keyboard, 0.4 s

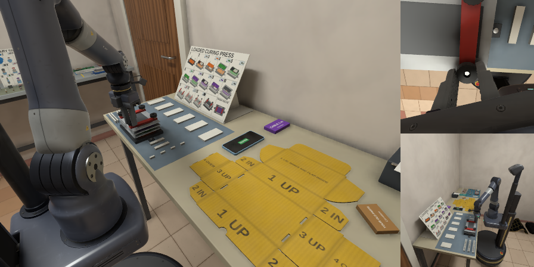R -296 361 727, 0 100 0, 84 0 -54, 28. Base. Camera 445, -4 51 86, 100 7 0

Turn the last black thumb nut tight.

> e50 x28
